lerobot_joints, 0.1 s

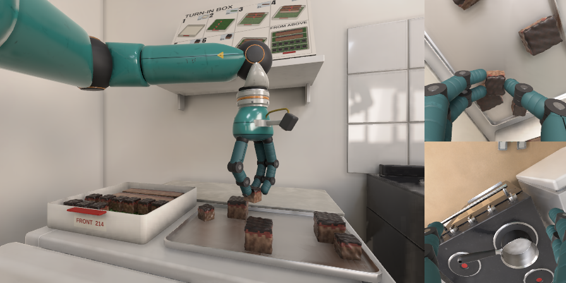R joints 133 76 -61 106 125 -115 -19, 389 -204 1168, 0 0 -100, 0 100 0, 126, tips 0 -75 146, 12 74 147, -12 74 147. L joints 97 82 -64 107 -83 91 -136, 491 293 925, 1 0 -100, -100 6 -1, 21, tips 0 19 145, 12 -19 146, -12 -18 146. Torso joints 408. Base. Head 46 0. Camera 162 65 1009, 70 72 0, 72 -70 0
{"right_j1.pos": 132.7, "right_j2.pos": 76.5, "right_j3.pos": -60.9, "right_j4.pos": 105.9, "right_j5.pos": 125.3, "right_j6.pos": -114.8, "right_j7.pos": -19.4, "right_grip.pos": 100, "right_thumb_x.pos": 0.0, "right_thumb_y.pos": -74.9, "right_thumb_z.pos": 145.6, "right_index_x.pos": 11.5, "right_index_y.pos": 73.6, "right_index_z.pos": 146.7, "right_middle_x.pos": -11.5, "right_middle_y.pos": 73.6, "right_middle_z.pos": 146.7, "left_j1.pos": 96.9, "left_j2.pos": 82.2, "left_j3.pos": -64.3, "left_j4.pos": 106.7, "left_j5.pos": -82.6, "left_j6.pos": 90.6, "left_j7.pos": -135.6, "left_grip.pos": 16, "left_thumb_x.pos": 0.0, "left_thumb_y.pos": 19.5, "left_thumb_z.pos": 144.5, "left_index_x.pos": 11.5, "left_index_y.pos": -18.7, "left_index_z.pos": 146.3, "left_middle_x.pos": -11.5, "left_middle_y.pos": -17.9, "left_middle_z.pos": 145.9, "t1.pos": 407.6, "forward.pos": 0.0, "left.pos": 0.0, "turn_left.pos": 0.0, "pan.pos": 45.9, "tilt.pos": 0.0}

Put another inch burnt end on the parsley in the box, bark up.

{"right_j1.pos": 132.8, "right_j2.pos": 76.5, "right_j3.pos": -60.9, "right_j4.pos": 105.9, "right_j5.pos": 125.2, "right_j6.pos": -114.8, "right_j7.pos": -19.4, "right_grip.pos": 100, "right_thumb_x.pos": 0.0, "right_thumb_y.pos": -74.9, "right_thumb_z.pos": 145.6, "right_index_x.pos": 11.5, "right_index_y.pos": 73.6, "right_index_z.pos": 146.8, "right_middle_x.pos": -11.5, "right_middle_y.pos": 73.6, "right_middle_z.pos": 146.8, "left_j1.pos": 92.7, "left_j2.pos": 94.1, "left_j3.pos": -62.5, "left_j4.pos": 115.4, "left_j5.pos": -79.1, "left_j6.pos": 87.6, "left_j7.pos": -131.2, "left_grip.pos": 15, "left_thumb_x.pos": 0.0, "left_thumb_y.pos": 18.2, "left_thumb_z.pos": 144.1, "left_index_x.pos": 11.5, "left_index_y.pos": -18.4, "left_index_z.pos": 145.3, "left_middle_x.pos": -11.5, "left_middle_y.pos": -17.4, "left_middle_z.pos": 145.5, "t1.pos": 407.7, "forward.pos": 0.0, "left.pos": 0.0, "turn_left.pos": 0.0, "pan.pos": 45.9, "tilt.pos": 0.1}
